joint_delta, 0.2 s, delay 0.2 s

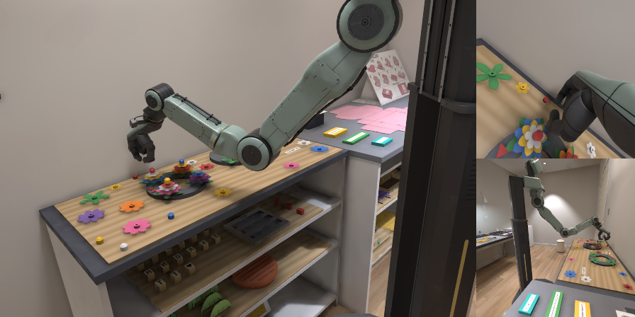R joints 25 35 84 -9 -83 13, 711 -312 79, -1 0 -100, 76 -65 -1, 7, tips 23 38 128, 24 75 131, 8 52 89, -13 48 80. Torso joints 575. Base. Camera 324 800 514, 6 -93 -37, -100 -4 -6

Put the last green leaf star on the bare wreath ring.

R428559386506559498501t500500500i500500500m500500500r500500500 B500500500
